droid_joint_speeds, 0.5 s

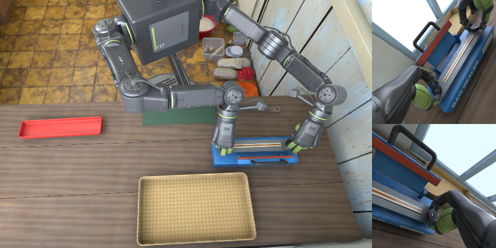R joints 101 7 -99 78 -114 95 -75, 570 -18 88, 0 0 -100, 82 -58 0, 22, tips 14 28 124, 24 64 126, 7 65 125, -10 43 56, -22 42 51. L joints 81 22 -48 37 79 -78 -45, 683 208 89, 2 0 -100, -60 80 -1, 21, tips 16 -28 124, 25 -66 126, 6 -63 125, -10 -43 56, -22 -42 51. Torso joints 234. Base. Camera 723 -276 869, -35 20 -92, 48 88 1

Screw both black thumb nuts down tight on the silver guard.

[0.04, 0.00, 0.03, -0.02, 0.03, 0.03, -0.03, 0.60, -0.015, -0.054, 0.010, 0.003, 0.041, 0.006, 0.002, 0.037, 0.007, 0.001, -0.003, 0.006, -0.001, -0.002, 0.002, 0.06, -0.02, 0.00, -0.04, 0.00, -0.06, -0.01, 0.62, 0.005, 0.044, 0.008, 0.004, -0.038, 0.006, 0.000, -0.033, 0.005, 0.001, -0.001, 0.006, 0.000, 0.000, 0.000, 0.000, 0.000, 0.000, 0.000]
